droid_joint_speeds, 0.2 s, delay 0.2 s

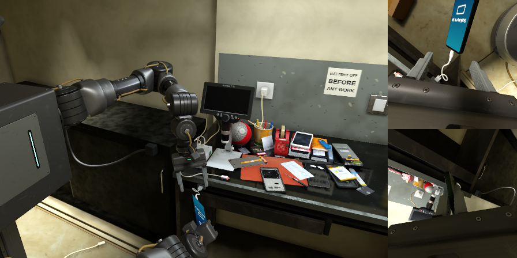R joints 63 -13 -91 52 -27 19 12, 480 304 741, -15 90 -42, -73 -38 -57, 8. L joints 102 76 -110 128 -71 -10 -102, 403 430 796, 21 -7 -98, -87 -47 -15, 74. Torso joints 613. Camera 712 -356 1400, -33 84 -42, 93 37 0

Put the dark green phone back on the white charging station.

[-0.16, 0.09, -0.10, 0.18, 0.47, -0.14, -0.54, 1.00, -0.03, 0.05, 0.02, -0.15, 0.09, 0.24, -0.14, 0.23, 0.000]
